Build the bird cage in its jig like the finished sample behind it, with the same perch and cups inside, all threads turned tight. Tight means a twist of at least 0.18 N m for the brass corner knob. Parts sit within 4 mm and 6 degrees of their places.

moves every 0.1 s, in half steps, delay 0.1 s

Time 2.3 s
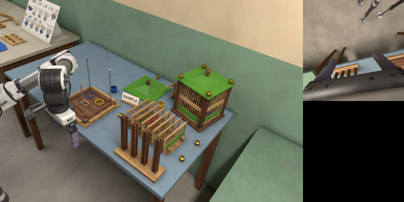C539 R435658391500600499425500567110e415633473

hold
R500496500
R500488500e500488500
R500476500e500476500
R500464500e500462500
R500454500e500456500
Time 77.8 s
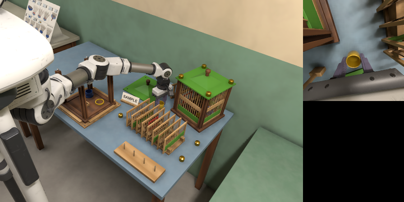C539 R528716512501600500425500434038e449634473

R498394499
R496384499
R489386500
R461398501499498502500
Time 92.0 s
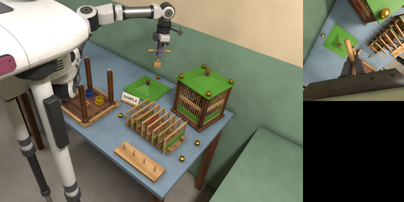C539 R514647528492600496518498402011e430594505

R389458472493526506500
R386464473493526506500
R385468472493526506500
R383474471492526505500
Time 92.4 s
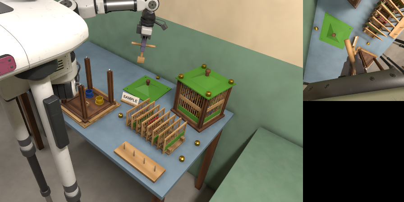C539 R492638523487599495500495400011e410590502

R383482469492526505500
R381490471492526505500
R381500471492526505500
R381512471492526505500e404508454
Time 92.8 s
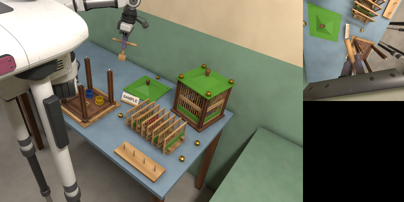C539 R469635517483598493482490402011e390590495

R385526470492526505500e408500444
R391544472490526505500e414510445
R400560476490524505500e422514445
R412578478490524505500e435514450
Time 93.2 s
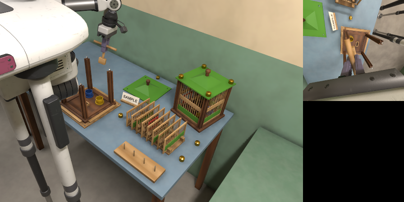C539 R446641511479597491465484408011e373592484

R424590480492524505500e446524461
R440602484492526504500e459546478
R453608489490524503500
R464612493490522503500
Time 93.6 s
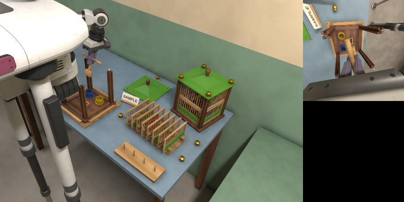C539 R432660508474596490450478416011e363600478

R474614495493518502500
R485608494497514503500
R493596497497508501500
R498572499
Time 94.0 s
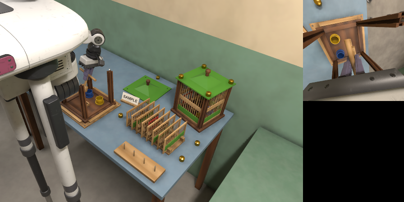C539 R427682506471595488442473423011e362610480

R498550499
R500524500
R500508500
hold
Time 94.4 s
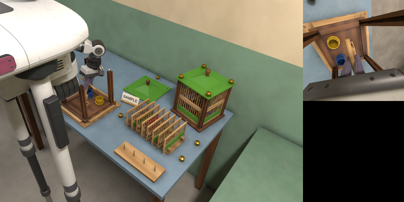C539 R427691506471595488441473424011e362614481

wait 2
R500512500500502500500
R497522501
R499528502
R500524500
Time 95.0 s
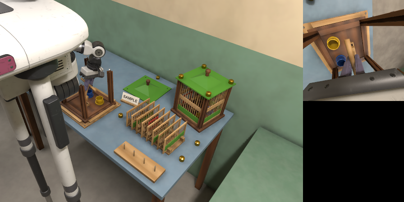C539 R427693507471595488441473424011e362615481

R503520499
R502514501
R504508501
R506504500501500498500
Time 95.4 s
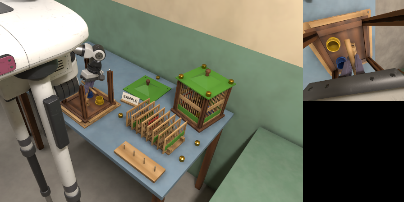C539 R427697507471595488441473424011e363617482

R503500499503500491500
R495500496506500483500
R489500496510500474500
R485502494511500470500
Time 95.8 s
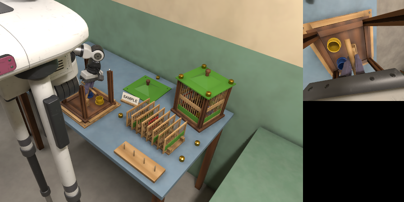C539 R427697506478597491439479424011e357618476

R485504494511500470500e440530416
R485506494512500473500
R489508496508500479500
R490510498504500489500
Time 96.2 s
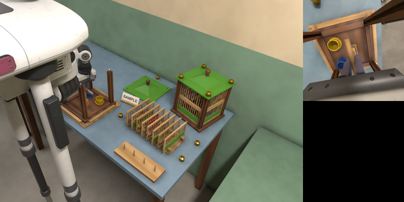C539 R424698505497600499437497423011e347623460

R494512500501500496500
R496512500
hold
R498502499500500500500
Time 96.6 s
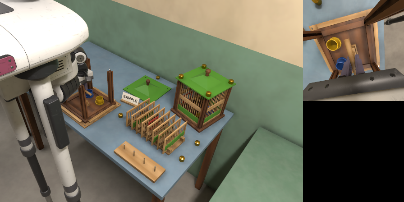C539 R423700505501600500437500423011e346625458

hold
hold
R500502500499500502515
hold
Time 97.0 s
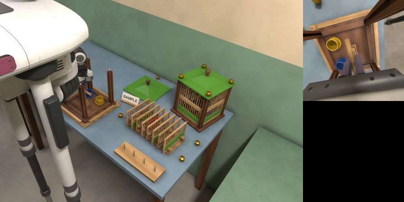C539 R423700505501600500437500423011e346625458

hold
R498502499500500500500
hold
R500500500
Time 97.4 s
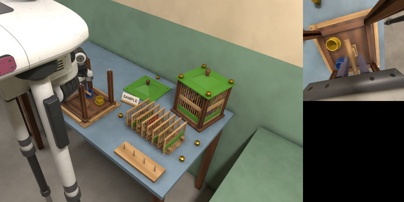C539 R423700505501600500437500423026e346625458

hold
hold
hold
R500474500
R500444500
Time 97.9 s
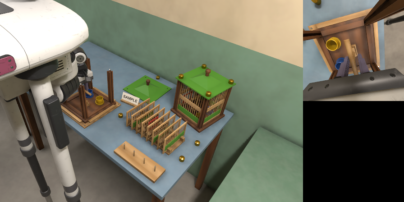C539 R423700505501600499437500423026e346624458

R505414498500506500500
R515402493499512502497
R542410484497528503500
R569430475492546504500
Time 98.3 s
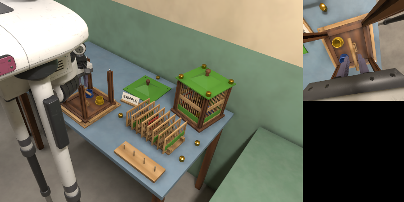C539 R425683504500600500433500426026e348614460

R589460467490558505500
R596486465490560505500e564498596
R601504463490560503500
R601512463489560502500
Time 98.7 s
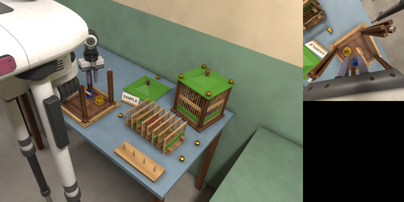C539 R442676497496600494410494457023e360611478

R601516463489562502500
R601516463489562502500
R599516462487560500500
R599516462485560499500
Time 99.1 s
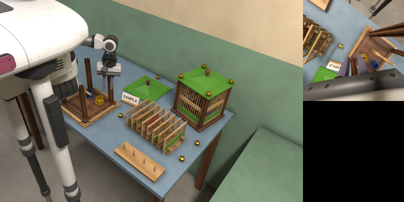C539 R462679490490599489400490499023e380614496

R599516462486560497500
R601516463486560497500
R601516465484558496500
R599516464484556496500
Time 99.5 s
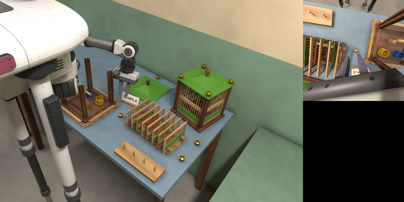C539 R482682482486598484409493541023e404619506

R589520467486546497500
R577526471491534497500
R554532480494518498500
R532530488499508497500
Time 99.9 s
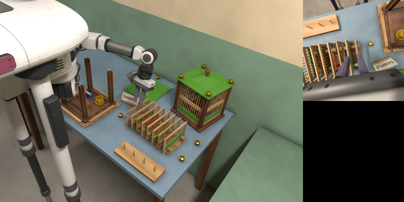C539 R499686476483597481425500566023e423624510

R512520496
hold
hold
hold
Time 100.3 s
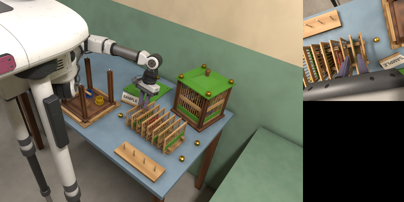C539 R502690475483597481426500567023e424625510

R499516502
R499530502497500501500
R499542502
R499542502
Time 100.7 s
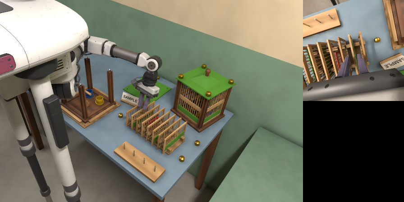C539 R501695475482596480426501567023e424628510

R498534499
R500524500
hold
hold
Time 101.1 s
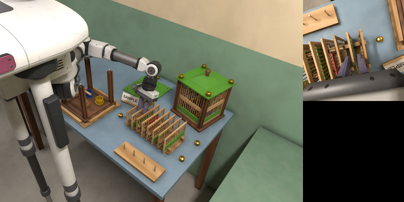C539 R501700475482596480426501567023e425631509

R500500500
R500500500500500500477
hold
hold
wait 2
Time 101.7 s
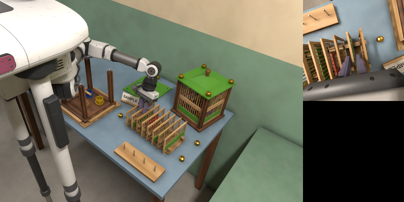C539 R501700475482596480426501567005e425631509

hold
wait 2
R500474500
R500446500
R499414502e490464503
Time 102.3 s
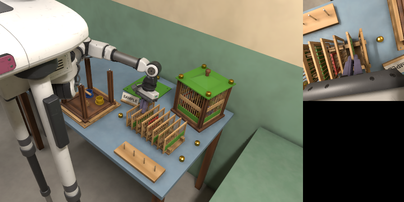C539 R501697475483596480426501567005e424628510

R500398500
R500386500500500500500
R499384502500496500500
R492386505500484500500
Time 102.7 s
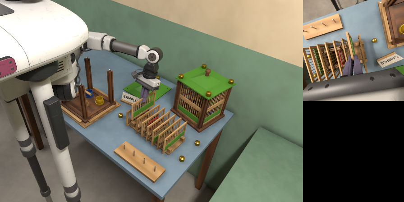C539 R501677475483596480426501567005e423618510

R486390510500470500500
R476394519500456500500
R464400527499448502500
R451410539497442501500
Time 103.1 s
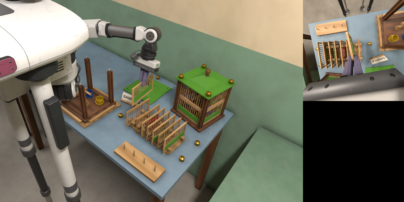C539 R498655478488597477412501548005e415607507

R441422549498442499500
R432436556500442500500
R426448560500442500500e402468459
R421460564499442502500e403476456
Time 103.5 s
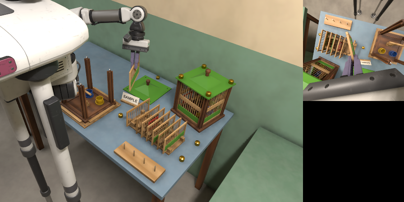C539 R486640488498596473401501510005e396601501

R417470567500442500500
R415478569500442500500
R416482571500442500500
R414484570499442502500
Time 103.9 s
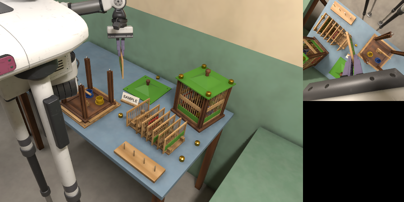C539 R469634502509596474405501470005e378599491

R414484570501442503500e439488447
R414486570502444501500e445488448
R417492569502446501500e454492453
R428514561500458500500e464506465
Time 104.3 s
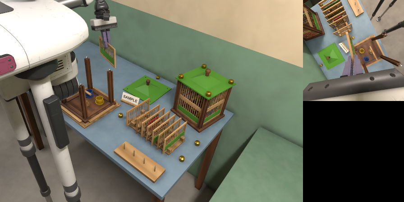C539 R452631516518596480424501435005e366598481

R444534547500472500500
R466542528500486500500
R484536513
R497522503
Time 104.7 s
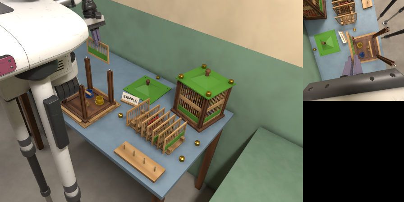C539 R442637524521596483437500423005e362602478

hold
R501502498500498500500
hold
R500500500
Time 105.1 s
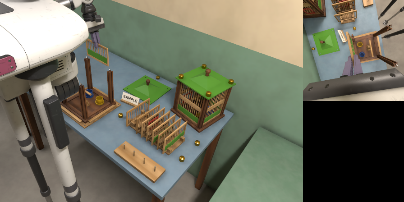C539 R442639524521596483437500422005e362602477

R500506500
R500520500
R500528500499500502500
R500526500
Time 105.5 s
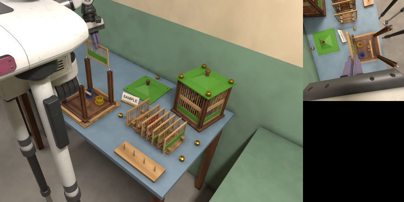C539 R442642524521596483437500422005e361604478

R500518500
R500514500
R500510500
R500510500
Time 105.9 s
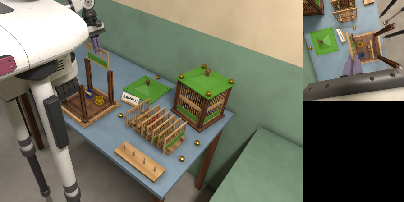C539 R442645524521596483437500422005e361605478

R500508500
hold
hold
hold
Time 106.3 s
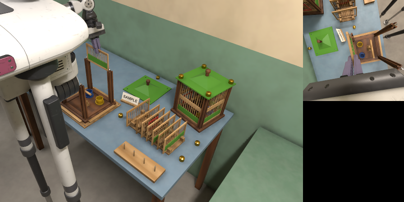C539 R442647524521596483437500422005e361606478

R500526500
R500554500
R500580500
R500588500
R500594500
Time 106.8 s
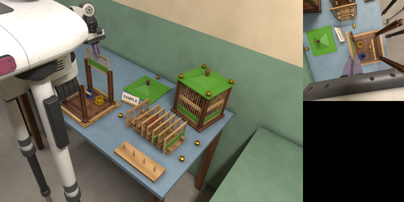C539 R442658524521596483437499422005e360613478

R500594500501500498500
R498594499
R500592500
R500584500
